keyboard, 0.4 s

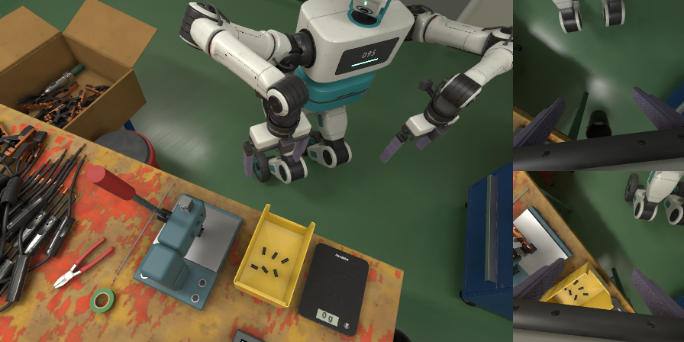R 84 668 380, 0 100 0, 92 0 38, 128. L 491 726 471, 0 100 0, 92 0 38, 128. Camera 1659, 5 88 47, 100 -6 0

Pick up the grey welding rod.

R> f33 L> f34
